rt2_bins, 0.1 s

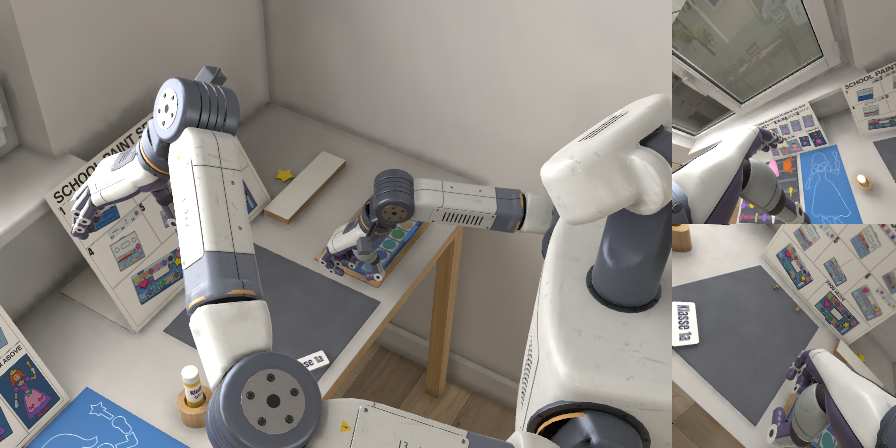R 429 -408 44, -20 4 -98, 96 -18 -21, 26, tips 17 18 107, 16 75 108, 6 44 74, -10 40 66, -22 39 59. L 625 -10 518, 0 0 -100, -100 0 0, 96, tips 15 12 123, 21 -106 124, 4 -106 125, -13 -107 122, -28 -104 102. Base. Camera 204 746 1310, 16 -70 -69, -98 -21 -1

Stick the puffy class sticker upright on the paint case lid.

0 130 141 127 128 127 114 186 128 128 128 128 128 128 128 128 128 128 128 128 128 128 128 128 128 128 128 128 128 0 128 128 128 128 128 128 128 128 128 128 128 128 128 128 128 128 128 128
